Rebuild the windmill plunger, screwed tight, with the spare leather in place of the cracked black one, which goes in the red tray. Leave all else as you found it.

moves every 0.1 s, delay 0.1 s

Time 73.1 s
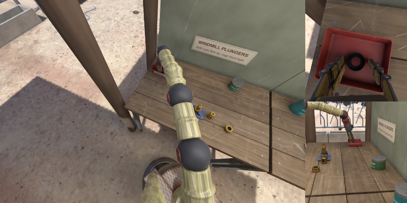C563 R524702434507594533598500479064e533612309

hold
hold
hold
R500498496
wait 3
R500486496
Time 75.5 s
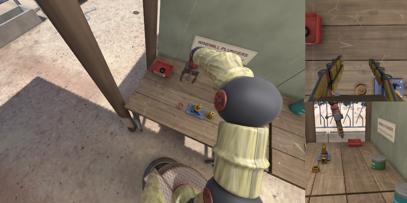C563 R570673378508598520592501460068e554556271

R544497447495507502500
R544497448495507502500
R544497447495507502500
R544497447495506502500
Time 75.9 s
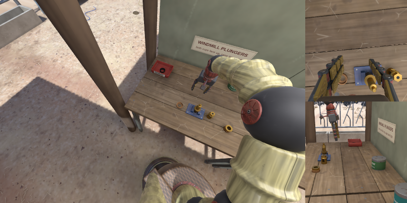C563 R585673361507599515588501453068e559551263

R544497447495506502500
R544497448496506502500
R544497448496506501500
R544497448496506501500
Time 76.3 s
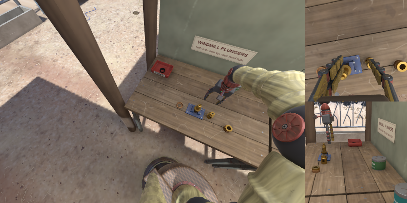C563 R603672340504600509584501446068e566546253

R544497447496506502500
R544497448496506502500
R544498448496505501500
R541505451497504501500
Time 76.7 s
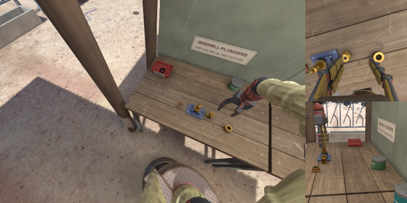C563 R621672320502600504580501439068e572544245

R536515457497504501500
R527530469498503501500
R517541481498502500500
R507543490
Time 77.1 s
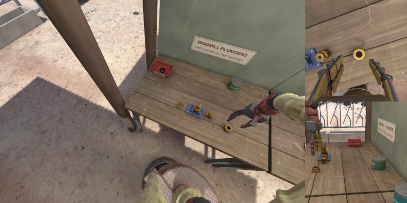C563 R634680306499600501577501436068e579545242

R502536496499501499500
R500527498
R500517499
R500508499
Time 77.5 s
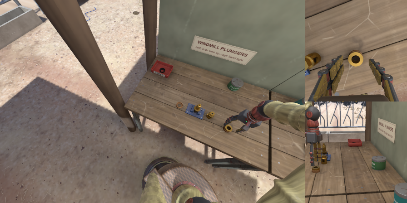C563 R635695304500600500576500435068e585552248

hold
hold
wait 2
R500499499
R500499500
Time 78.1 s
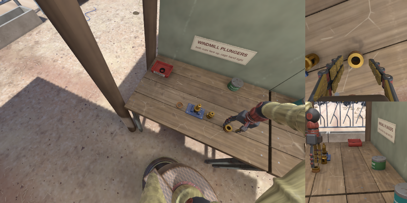C563 R635696304500600500576500435068e586553248

hold
R499499500
hold
hold
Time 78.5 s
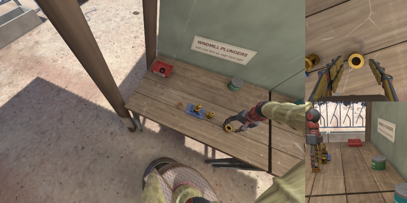C563 R635696304500600500576500435068e586553248

hold
R500504498
R499511497
R499516497
R500516498
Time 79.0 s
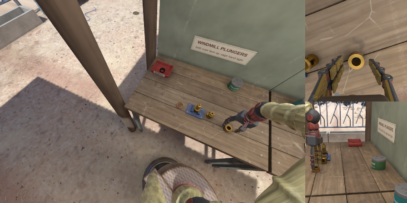C563 R635699304500600500576500435068e587554249

R500514499
R499510499
R499505498
hold
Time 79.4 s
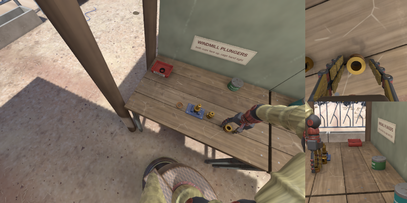C563 R635705304500600500576500435068e589557252

hold
R500498499501500500474
hold
hold
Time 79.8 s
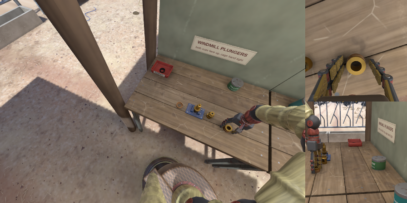C563 R635705304500600500576500435068e589557252

hold
hold
hold
hold
